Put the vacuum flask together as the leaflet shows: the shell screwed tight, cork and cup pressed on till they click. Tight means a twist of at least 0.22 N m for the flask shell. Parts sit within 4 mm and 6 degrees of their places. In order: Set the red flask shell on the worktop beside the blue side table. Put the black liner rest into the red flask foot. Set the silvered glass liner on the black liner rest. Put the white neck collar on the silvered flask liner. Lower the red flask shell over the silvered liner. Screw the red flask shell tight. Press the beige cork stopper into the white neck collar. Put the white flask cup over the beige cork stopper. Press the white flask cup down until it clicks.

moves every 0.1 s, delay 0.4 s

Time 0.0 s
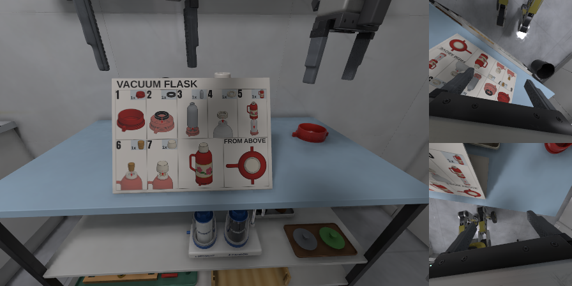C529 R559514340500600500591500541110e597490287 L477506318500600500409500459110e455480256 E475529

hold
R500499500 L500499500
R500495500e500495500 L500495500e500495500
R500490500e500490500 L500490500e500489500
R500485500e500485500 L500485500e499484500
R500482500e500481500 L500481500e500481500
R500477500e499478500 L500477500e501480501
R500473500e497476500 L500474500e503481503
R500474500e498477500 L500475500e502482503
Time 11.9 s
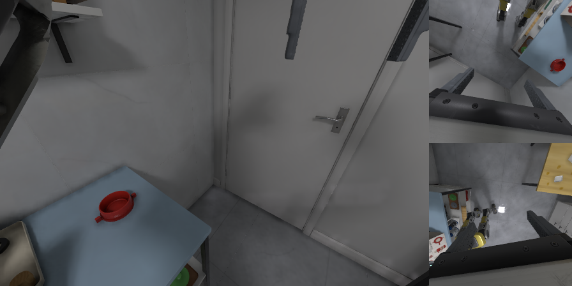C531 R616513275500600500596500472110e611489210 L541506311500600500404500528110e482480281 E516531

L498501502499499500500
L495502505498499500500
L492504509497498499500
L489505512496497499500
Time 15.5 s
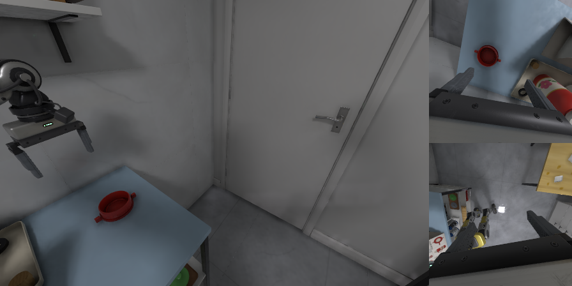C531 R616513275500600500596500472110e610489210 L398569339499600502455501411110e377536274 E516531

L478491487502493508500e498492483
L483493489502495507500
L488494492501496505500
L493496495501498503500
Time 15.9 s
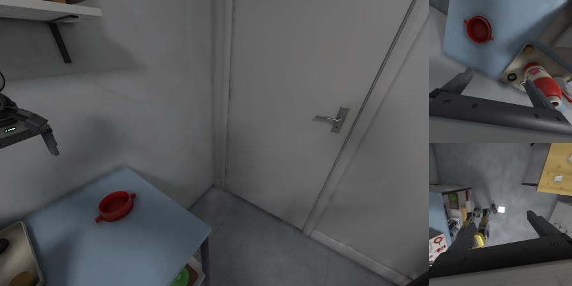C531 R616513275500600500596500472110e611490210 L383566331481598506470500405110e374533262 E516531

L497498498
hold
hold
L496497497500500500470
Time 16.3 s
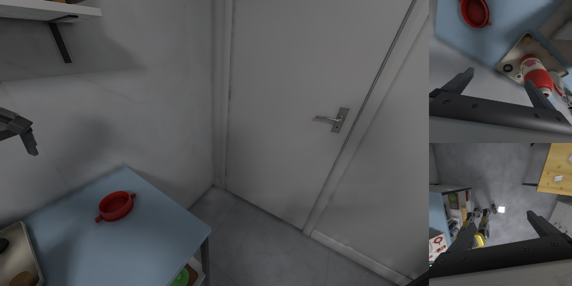C531 R616513275500600500596500472110e611490210 L376563327472596506477500403110e373530256 E516531

L491493492e500494491
L483492484500500499500e501485479
L476493476499500497500e503479470
L468494468498500494500
L463495463498500492500
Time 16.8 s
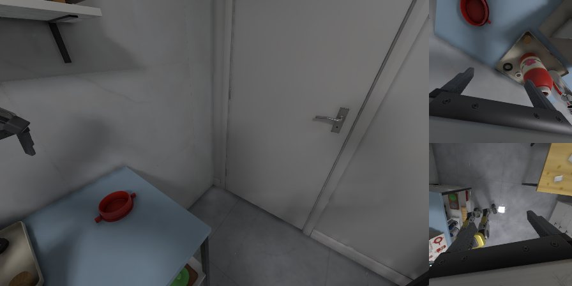C531 R616513275500600500596500472110e611489210 L375562326472596507477500403105e373529255 E516531

L460498460498500491500
L460501458498500491500
L462503457498500491500
L464505458498499492500e503503483
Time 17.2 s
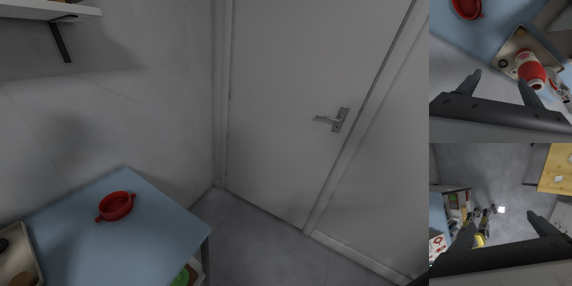C531 R616513275500600500596500472110e610489210 L365559316476597506477500403080e374522243 E516531

L470510464498500493500e502506487
L478514471498500494500e501505492
L488515482498500495500e501504495
L495514491e499504499
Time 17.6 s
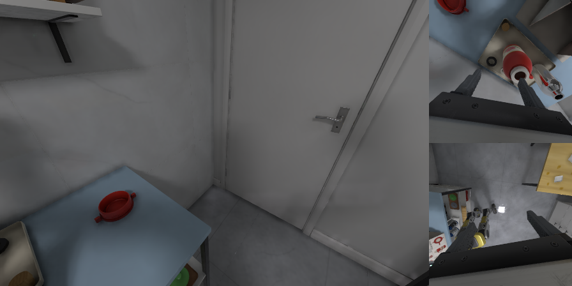C531 R616513275500600500596500472110e611489210 L348559299489599503477500403080e377521231 E516531

L499509498499500499500
hold
hold
hold
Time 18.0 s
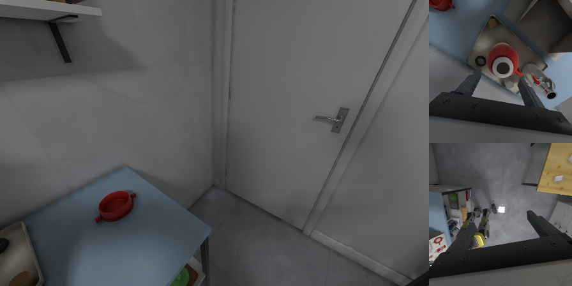C531 R616513275500600500596500472110e611490210 L339564286499600500477500403080e377523226 E516531

L499505500
L499512499
L499520499
L499524499501500500500
L499522499
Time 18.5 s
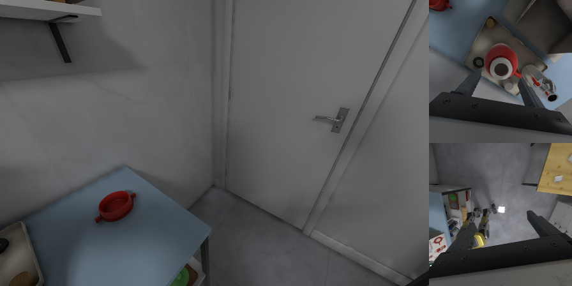C531 R616513275500600500596500472110e611490210 L338567286500600500477500403080e377524226 E516531

L499518499
L500514500
L500511501
L500506500
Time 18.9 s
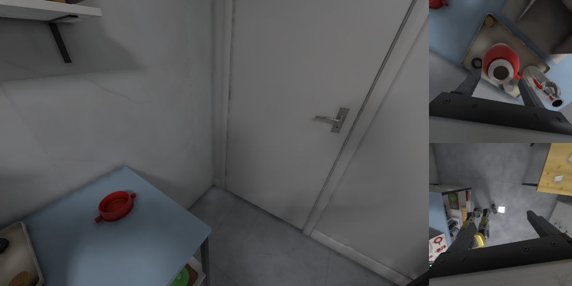C531 R616513275500600500596500472110e611489210 L338574286500600500477500403080e377526225 E516531

hold
hold
L500500500500500500460
L500500500500500500460
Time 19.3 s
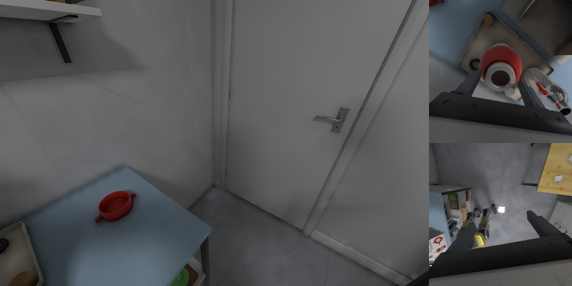C531 R616513275500600500596500472110e611489210 L338581285500600500477500403080e377527225 E516531

L500500500500500500460
L500500500500500500490
L500500500500500500490
L500500500500500500490
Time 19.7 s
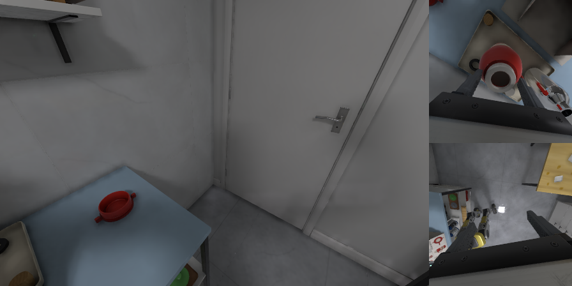C531 R616513275500600500596500472110e611490210 L338581285500600500477500403062e377528225 E516531

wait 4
L500493500
L502484501
L508473507e500497502
L517466513
L529468521
L537474526e500486509
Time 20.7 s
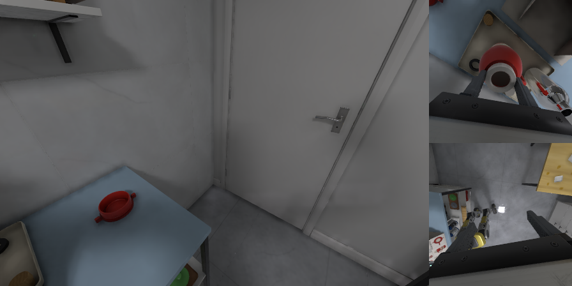C531 R616513275500600500596500472110e611490210 L338580285500600500477500403061e377527225 E516531

L543481528e500485511
L546486526e500488510
L549491524e498495512
L550494523
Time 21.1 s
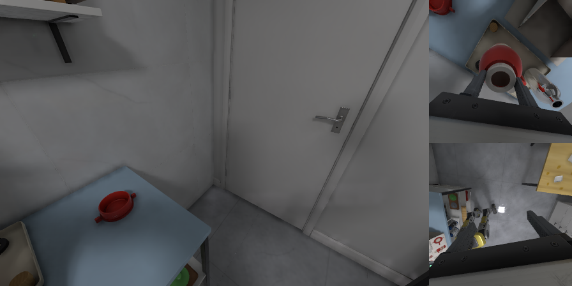C531 R616513275500600500596500472110e611490210 L345568290500600500477500403061e377525227 E516531

L551497521
L552500518
L552503515
L553505513
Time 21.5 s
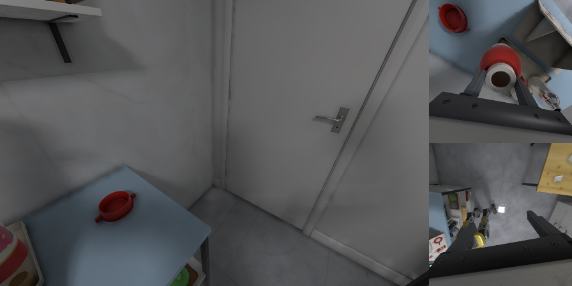C531 R616513275500600500596500472110e611490210 L364562302500600500477500403061e377520232 E516531

L553508510
L553511507e497510527
L553514504
L551516501
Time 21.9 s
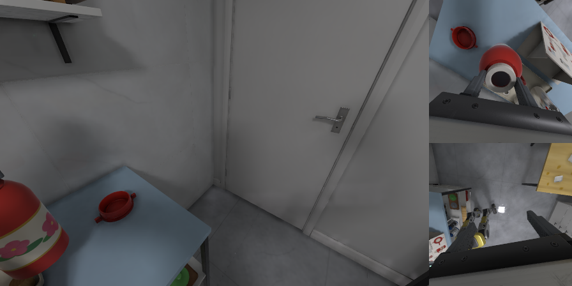C531 R616513275500600500596500472110e611490210 L386562309500600500477500403061e375520239 E516531

L547518498
L540520496
L527518496
L515515497
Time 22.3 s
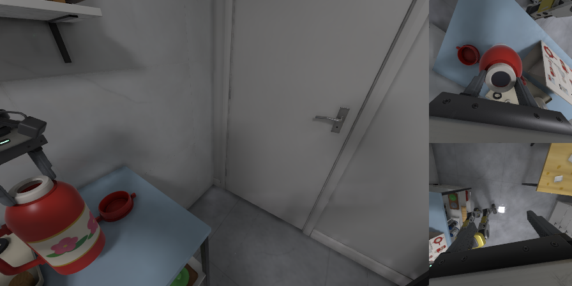C531 R616513275500600500596500472110e611489210 L409567312500600500477500403061e374523250 E516531

L506508498
hold
hold
hold
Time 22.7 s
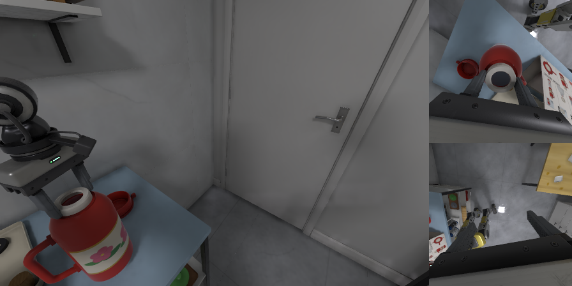C531 R616513275500600500596500472110e611489210 L425575311500600501477501403061e374528260 E516531

hold
L500504500
L500510500
L500513500
L500511500499501500500
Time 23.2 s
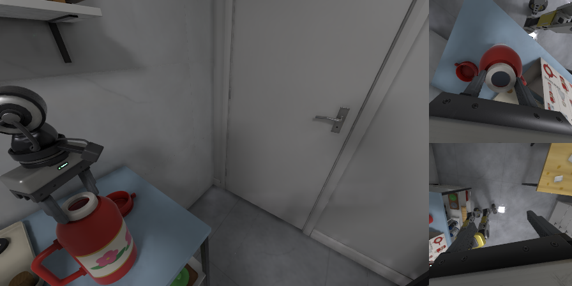C531 R616513275500600500596500472110e611489210 L427577311500600500477500403061e374528261 E516531

L500506500
L500502500
hold
hold
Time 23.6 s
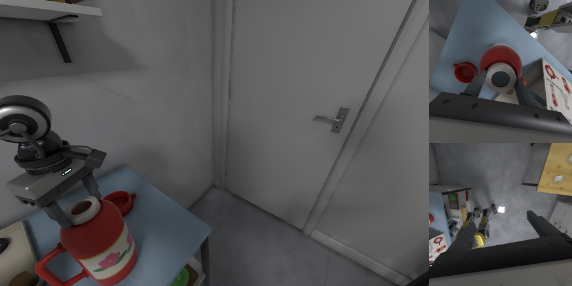C531 R616513275500600500596500472110e611489210 L427581311500600500477500403061e374528261 E516531

L500500500500500500517
hold
hold
hold
L500496500
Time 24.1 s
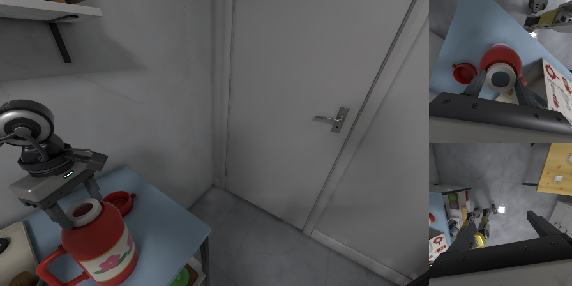C531 R616513275500600500596500472110e611490210 L427582311500600500476500403066e374528261 E516531

L500489500
L493486501501495501500
L480489501501487501500
L464497502502477501500
L449508503503467502500e501480463
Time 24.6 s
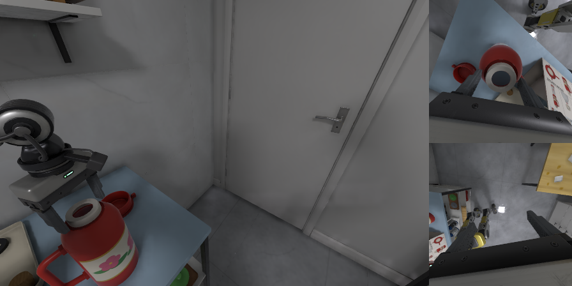C531 R616513275500600500596500472110e611490210 L427582311500600500476500403078e374528261 E516531

L440517503504461502503e503483464
L437521503505460502500
L437523504505459501500
L438524504505459501500
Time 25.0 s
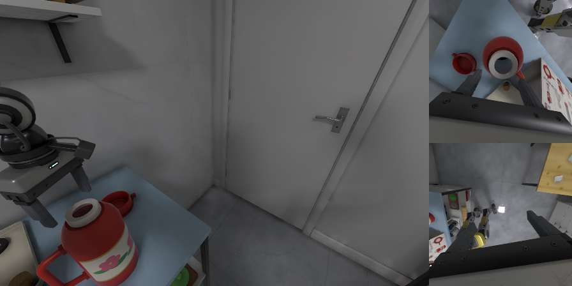C531 R616513275500600500596500472110e611489210 L419578311499600501494501400078e374524254 E516531

L439525504506459501500
L439527504506460500500e499503499
L440528505507460499500e497509505
L441529506508460499500
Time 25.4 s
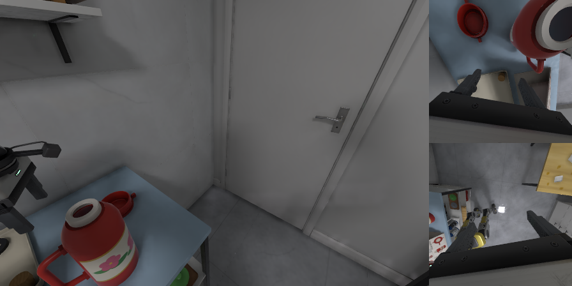C531 R616513275500600500596500472110e611490210 L393586313495600506550507414081e375517242 E516531

L442531506508459499500
L443533506508460499500
L445535506508460498500
L446538507509460497500
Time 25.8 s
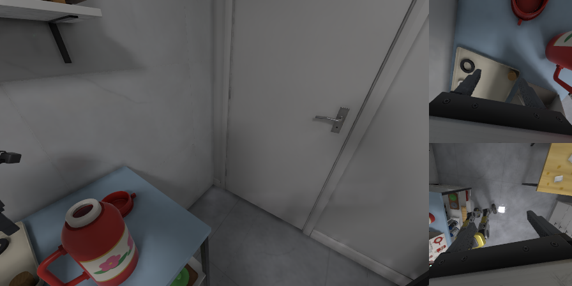C531 R616513275500600500596500472110e611490210 L367597315491599510590512458081e375518241 E516531

L452539507509462497500
L461538507509466497500
L473533506507474498500
L485525505505482499500
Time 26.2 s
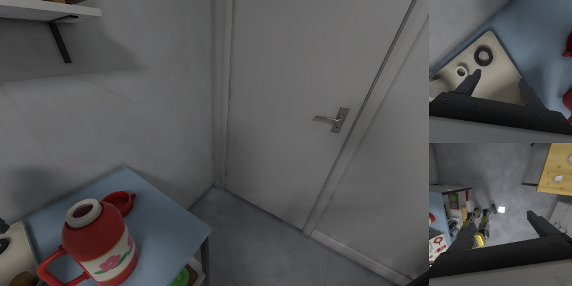C531 R616513275500600500596500472110e611490210 L342611317486598514598512517081e374524249 E516531

L495517503503489499500
hold
hold
L501500501
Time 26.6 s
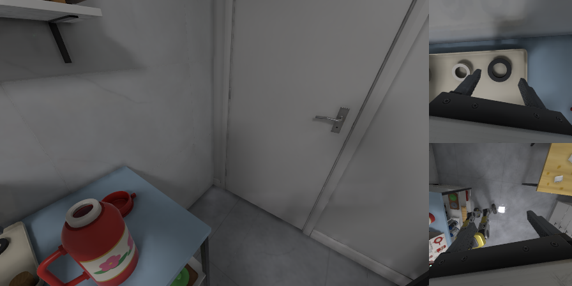C531 R616513275500600500596500472110e611490210 L325626318482597518578503562081e374534262 E516531

hold
L501503501
L502509501
L502514501
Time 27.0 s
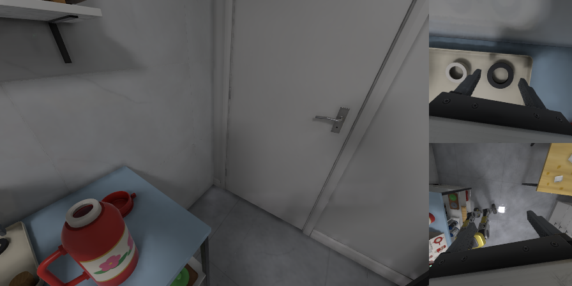C531 R616513275500600500596500472110e611490210 L323630319481596519572500570081e375537266 E516531

L501516501
L500515501
L501514500
L500509500
L500504500
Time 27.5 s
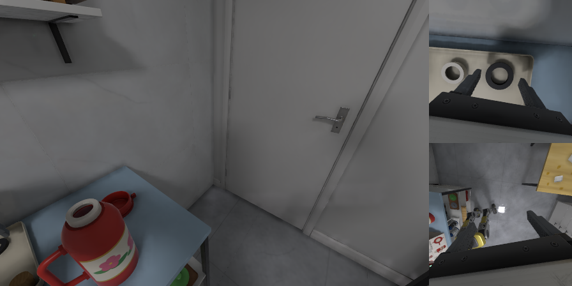C531 R616513275500600500596500472110e611490210 L324634320482597519572500570081e375538268 E516531

hold
hold
L500500500500501500497
hold
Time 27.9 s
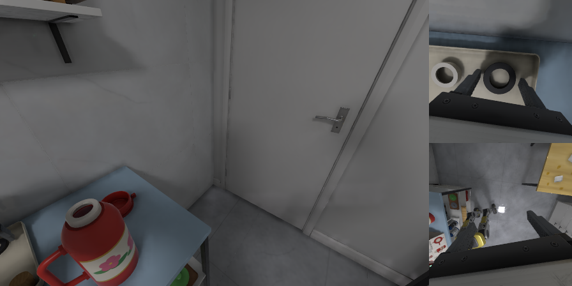C531 R616513275500600500596500472110e611490210 L324639320482597519572500570081e377542271 E516531

L500500500500500500497
L500501500500499500497
L500500500500500500497
L500500500500500500497
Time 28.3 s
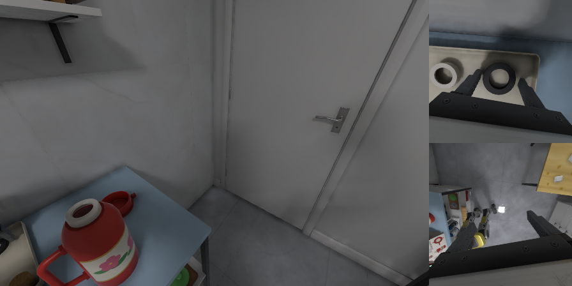C531 R616513275500600500596500472110e611490210 L324639320482597519572500569078e377542272 E516531

L500500500500500500497
L500500500500500500497
L500500500500500500497
L500500500500500500497
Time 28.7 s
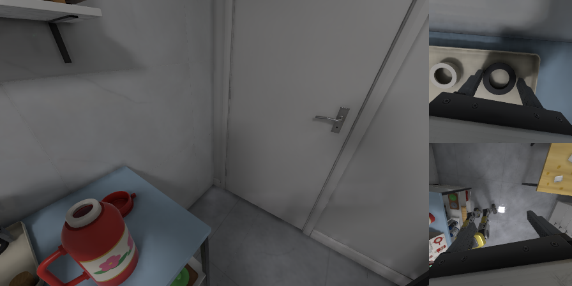C531 R616513275500600500596500472110e611490210 L324640320482597519572500569072e377542272 E516531

hold
L500500500500500500497
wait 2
L500492500
L502484501
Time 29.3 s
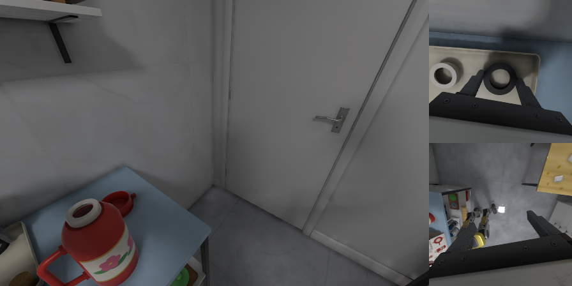C531 R616513275500600500596500472110e611490210 L324640320482597519572500569069e377542272 E516531

L512477508
L524475517500500499500
L538476525
L548480529500500500500e497494490
L553485530
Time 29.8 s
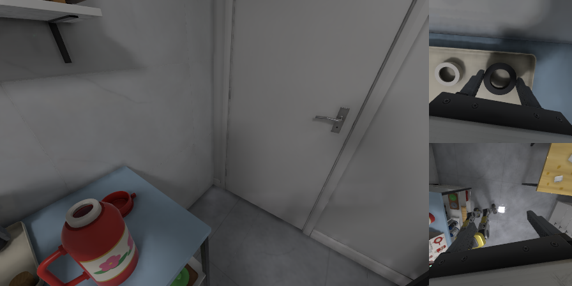C531 R616513275500600500596500472110e611490210 L325635320482597519572500569069e376540270 E516531

L554488530
L556492529
L557494529
L557496528
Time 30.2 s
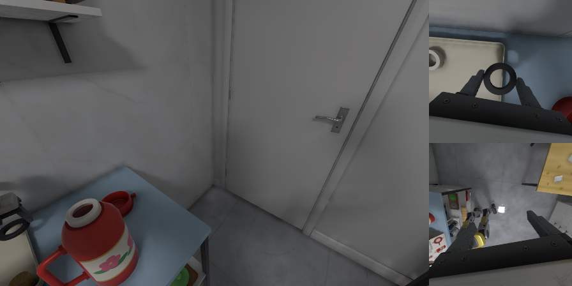C531 R616513275500600500596500472110e611489210 L342626331482597519572500569069e374534264 E516531

L557497528
L558499527
L557501526
L551503523
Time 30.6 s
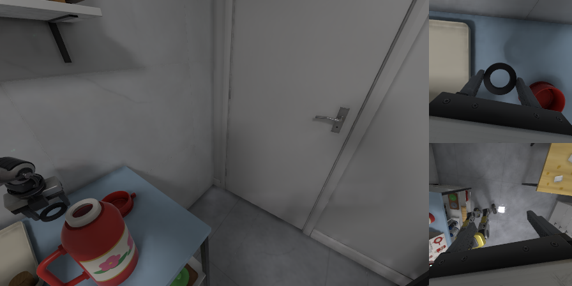C531 R616513275500600500596500472110e611489210 L366622343482597519572500569069e375536267 E516531

L543505520
L530508514e512507521
L518509508
L508505504
